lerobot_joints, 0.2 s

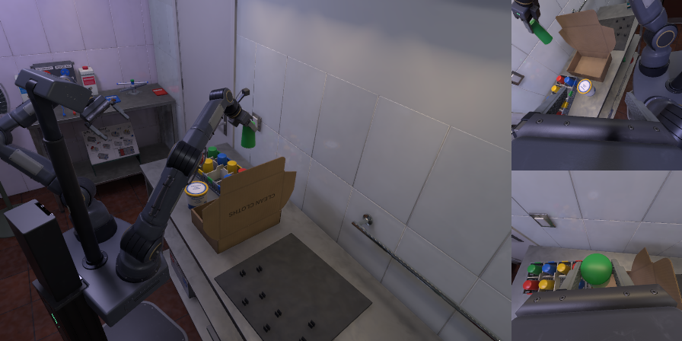R joints -13 29 14 52 133 -69 30, 652 -193 1356, 67 -12 -73, -17 -99 1, 54. L joints -37 -32 -12 100 8 83 106, 257 175 1370, 32 -68 -66, -92 -5 -40, 110. Torso joints 587. Base. Camera -342 -935 1982, 68 47 -57, 60 -80 6
{"right_j1.pos": -13.1, "right_j2.pos": 28.9, "right_j3.pos": 13.9, "right_j4.pos": 52.4, "right_j5.pos": 132.9, "right_j6.pos": -69.2, "right_j7.pos": 30.0, "right_grip.pos": 49, "left_j1.pos": -37.2, "left_j2.pos": -31.8, "left_j3.pos": -12.3, "left_j4.pos": 100.2, "left_j5.pos": 7.6, "left_j6.pos": 82.6, "left_j7.pos": 105.7, "left_grip.pos": 100, "t1.pos": 587.4, "forward.pos": 0.0, "left.pos": 0.0, "turn_left.pos": 0.0}

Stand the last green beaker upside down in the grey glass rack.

{"right_j1.pos": -13.5, "right_j2.pos": 30.9, "right_j3.pos": 15.5, "right_j4.pos": 57.5, "right_j5.pos": 132.8, "right_j6.pos": -63.0, "right_j7.pos": 31.1, "right_grip.pos": 46, "left_j1.pos": -37.2, "left_j2.pos": -31.8, "left_j3.pos": -12.3, "left_j4.pos": 100.2, "left_j5.pos": 7.6, "left_j6.pos": 82.6, "left_j7.pos": 105.6, "left_grip.pos": 100, "t1.pos": 587.5, "forward.pos": 0.0, "left.pos": 0.0, "turn_left.pos": 0.0}
